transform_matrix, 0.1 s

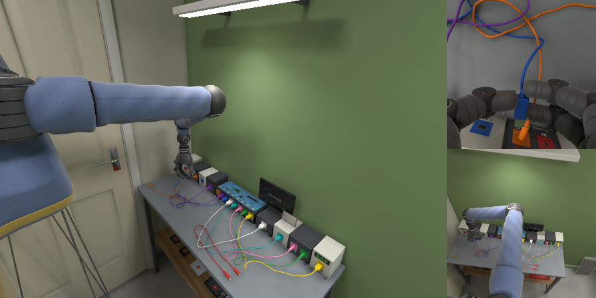R 772 59 86, -1 0 -100, -12 99 1, 6, tips 0 -15 158, 15 11 159, -15 15 159. Base. Camera 36 -882 814, 69 60 -41, 66 -75 1
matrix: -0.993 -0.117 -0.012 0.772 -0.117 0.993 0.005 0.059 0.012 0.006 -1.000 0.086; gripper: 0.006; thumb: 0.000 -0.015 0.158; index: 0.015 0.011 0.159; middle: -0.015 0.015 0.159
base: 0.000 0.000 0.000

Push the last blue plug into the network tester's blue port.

matrix: -0.998 0.053 -0.022 0.777 0.052 0.999 0.006 0.025 0.022 0.005 -1.000 0.071; gripper: 0.000; thumb: 0.000 0.004 0.145; index: 0.015 -0.003 0.151; middle: -0.015 -0.001 0.150
